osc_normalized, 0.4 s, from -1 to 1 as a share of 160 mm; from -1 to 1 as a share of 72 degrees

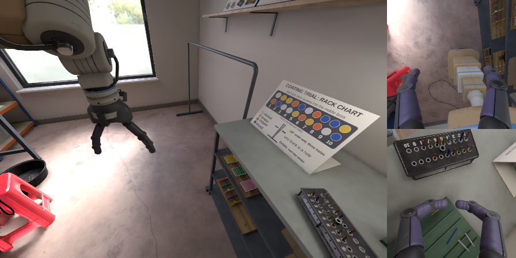R 229 -560 920, 35 27 -90, 88 -43 21, 13, tips 0 -15 130, 0 15 130. L 400 177 1058, 0 0 -100, 0 -100 0, 126, tips 0 75 146, 0 -74 147. Base. Head -2 36. Camera 111 -5 1335, 81 -2 -59, -3 -100 0

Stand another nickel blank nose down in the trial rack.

[-0.061, -0.631, -0.170, -0.269, 0.132, 0.298, 0.80, 0.000, 0.000, 0.000, 0.000, 0.000, 0.000, 0.000, 0.000, 0.000, 0.000, 0.000, 0.000, -1.00, 0.000, 0.000, 0.000, 0.000, 0.000, 0.000, 0.000, 0.000, 0.000, 0.000, 0.000]
